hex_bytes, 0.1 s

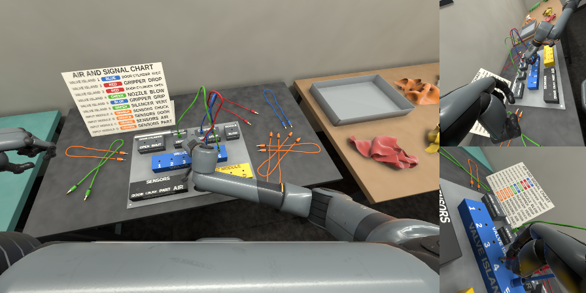R -106 621 370, 8 96 27, -62 -17 76, 5, tips 17 35 123, 24 53 124, 6 60 125, -13 52 121. L -474 407 213, -1 100 0, -65 -1 -76, 10, tips 17 -28 108, 26 -65 110, 6 -44 74, -13 -40 67. Base. Head 0 57. Camera 715, 0 84 54, 100 0 0

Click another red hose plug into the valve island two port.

800800800800800800FFF7FA7DB81B7FF81A80D800800800800800800800800800800800800E4F800800800800800800800800800800800800800800800800800
